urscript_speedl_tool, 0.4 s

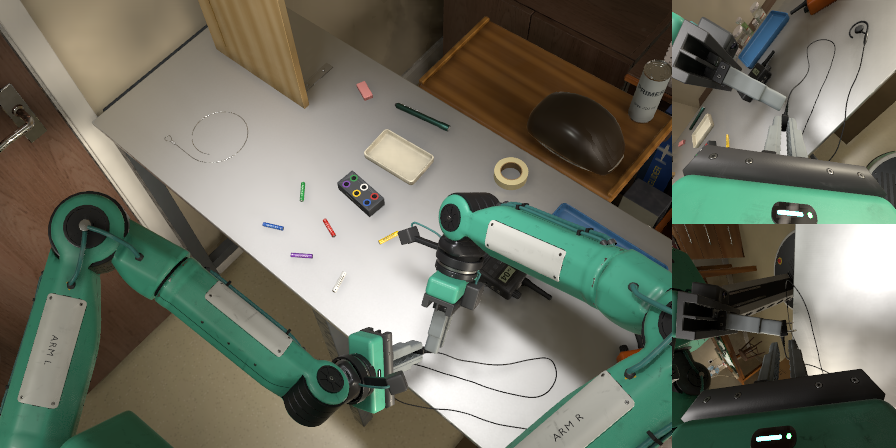R 28 1052 383, -29 72 -63, 37 69 63, 14. L -8 1066 372, 64 61 47, -3 62 -78, 9. Camera 1149, -10 86 49, 99 12 0

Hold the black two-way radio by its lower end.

speedl(in_tool([-0.002, 0.110, -0.117, -0.54, 0.28, 0.09]), a=5) # right
rq_move(133) # right
speedl(in_tool([-0.006, -0.036, -0.017, 0.03, 0.02, -0.46]), a=5) # left
rq_move(255) # left
